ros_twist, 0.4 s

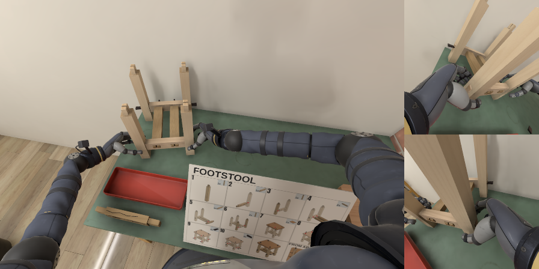R 558 -72 84, 9 71 -70, 99 -15 -2, 54, tips 15 12 125, 23 81 126, 7 81 126, -10 40 65, -21 39 59. L 587 123 83, -18 -92 -35, -98 19 1, 54, tips 15 -12 124, 21 -81 125, 4 -81 125, -13 -82 122, -28 -84 109. Base. Head -14 54. Camera 122 -17 717, 58 -14 -80, -24 -97 0

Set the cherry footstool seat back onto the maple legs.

right_twist: {linear: {x: -0.004, y: -0.032, z: 0.033}, angular: {x: 0.00, y: 0.00, z: 0.00}}
right_gripper: {position: 0.055}
right_thumb: {thumb_x: 0.000, thumb_y: 0.000, thumb_z: 0.000}
right_index: {index_x: 0.000, index_y: 0.000, index_z: 0.000}
right_middle: {middle_x: 0.000, middle_y: 0.000, middle_z: 0.000}
right_ring: {ring_x: 0.000, ring_y: -0.001, ring_z: 0.004}
right_little: {little_x: 0.000, little_y: 0.000, little_z: 0.000}
left_twist: {linear: {x: 0.006, y: 0.038, z: 0.007}, angular: {x: 0.00, y: 0.00, z: 0.00}}
left_gripper: {position: 0.054}
left_thumb: {thumb_x: 0.000, thumb_y: 0.000, thumb_z: 0.000}
left_index: {index_x: 0.000, index_y: 0.000, index_z: 0.000}
left_middle: {middle_x: 0.000, middle_y: 0.000, middle_z: 0.000}
left_ring: {ring_x: 0.000, ring_y: 0.000, ring_z: 0.000}
left_little: {little_x: 0.000, little_y: 0.000, little_z: 0.000}
cmd_vel: {linear: {x: 0.000, y: 0.000}, angular: {z: 0.000}}
head: {pan: 0.00, tilt: 0.00}
